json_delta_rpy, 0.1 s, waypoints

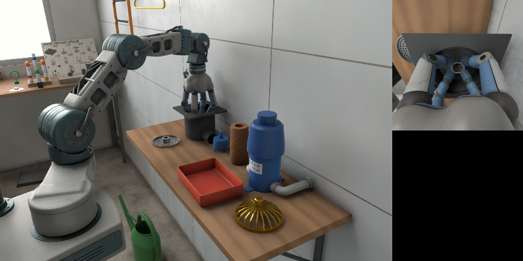R 639 176 86, 0 0 -100, 52 -86 1, 27, tips 0 -23 157, 23 0 157, 0 23 157, -23 0 157. Base. Camera -103 -670 484, 60 70 -38, 75 -66 -4

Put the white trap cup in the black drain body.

{"arm": {"position": {"x": 0.1, "y": 0.0, "z": 0.5}, "grip": 0.08, "thumb": {"thumb_x": 0.0, "thumb_y": 6.0, "thumb_z": -2.5}, "index": {"index_x": -9.5, "index_y": 0.0, "index_z": -4.0}, "middle": {"middle_x": 0.5, "middle_y": -10.0, "middle_z": -4.5}, "ring": {"ring_x": 9.5, "ring_y": 0.0, "ring_z": -4.0}}, "base": {"forward": 0.1, "left": 0.0, "turn_left": 0.0}}
